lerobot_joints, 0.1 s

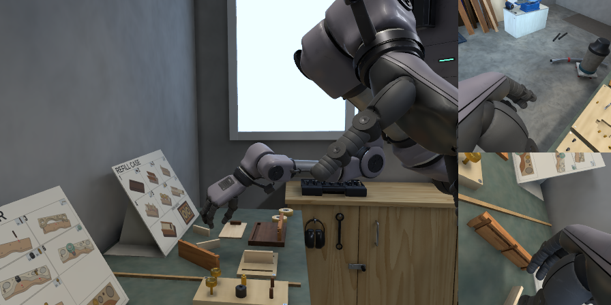R joints -7 4 103 -13 -55 -13, 454 -352 103, 8 -41 -91, 98 18 1, 29, tips 15 25 124, 22 69 126, 5 69 125, -11 40 66, -27 38 59. L joints 33 5 94 -35 -108 118, 572 420 366, 63 13 -77, 49 -84 25, 96, tips 15 12 123, 26 -105 124, 5 -106 125, -16 -106 122, -40 -102 103. Torso joints 668. Base. Camera 793 647 439, -35 -93 -13, -93 36 -2
{"right_j1.pos": -6.9, "right_j2.pos": 3.8, "right_j3.pos": 102.9, "right_j4.pos": -12.9, "right_j5.pos": -54.8, "right_j6.pos": -13.1, "right_grip.pos": 31, "right_thumb_x.pos": 14.9, "right_thumb_y.pos": 24.6, "right_thumb_z.pos": 124.4, "right_index_x.pos": 22.4, "right_index_y.pos": 69.1, "right_index_z.pos": 125.6, "right_middle_x.pos": 5.0, "right_middle_y.pos": 69.0, "right_middle_z.pos": 125.4, "right_ring_x.pos": -11.3, "right_ring_y.pos": 40.5, "right_ring_z.pos": 65.6, "right_little_x.pos": -27.0, "right_little_y.pos": 37.6, "right_little_z.pos": 59.4, "left_j1.pos": 32.9, "left_j2.pos": 4.5, "left_j3.pos": 94.5, "left_j4.pos": -35.2, "left_j5.pos": -107.6, "left_j6.pos": 118.4, "left_grip.pos": 100, "left_thumb_x.pos": 15.0, "left_thumb_y.pos": 12.0, "left_thumb_z.pos": 123.1, "left_index_x.pos": 25.9, "left_index_y.pos": -105.4, "left_index_z.pos": 124.4, "left_middle_x.pos": 5.0, "left_middle_y.pos": -106.2, "left_middle_z.pos": 125.3, "left_ring_x.pos": -16.1, "left_ring_y.pos": -106.3, "left_ring_z.pos": 121.7, "left_little_x.pos": -39.7, "left_little_y.pos": -102.0, "left_little_z.pos": 103.2, "t1.pos": 667.7, "forward.pos": 0.0, "left.pos": 0.0, "turn_left.pos": 0.0}

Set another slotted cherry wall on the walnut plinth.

{"right_j1.pos": -0.2, "right_j2.pos": 3.2, "right_j3.pos": 96.5, "right_j4.pos": -7.8, "right_j5.pos": -53.4, "right_j6.pos": -22.2, "right_grip.pos": 31, "right_thumb_x.pos": 15.0, "right_thumb_y.pos": 24.4, "right_thumb_z.pos": 124.4, "right_index_x.pos": 22.1, "right_index_y.pos": 69.0, "right_index_z.pos": 125.6, "right_middle_x.pos": 5.0, "right_middle_y.pos": 69.1, "right_middle_z.pos": 125.3, "right_ring_x.pos": -11.6, "right_ring_y.pos": 40.8, "right_ring_z.pos": 65.4, "right_little_x.pos": -27.1, "right_little_y.pos": 37.6, "right_little_z.pos": 58.7, "left_j1.pos": 32.9, "left_j2.pos": 4.5, "left_j3.pos": 94.5, "left_j4.pos": -35.1, "left_j5.pos": -107.7, "left_j6.pos": 118.4, "left_grip.pos": 100, "left_thumb_x.pos": 15.0, "left_thumb_y.pos": 11.9, "left_thumb_z.pos": 123.1, "left_index_x.pos": 25.9, "left_index_y.pos": -105.4, "left_index_z.pos": 124.4, "left_middle_x.pos": 5.0, "left_middle_y.pos": -106.2, "left_middle_z.pos": 125.3, "left_ring_x.pos": -16.1, "left_ring_y.pos": -106.3, "left_ring_z.pos": 121.7, "left_little_x.pos": -39.7, "left_little_y.pos": -102.0, "left_little_z.pos": 103.2, "t1.pos": 667.7, "forward.pos": -0.2, "left.pos": -0.1, "turn_left.pos": 0.0}
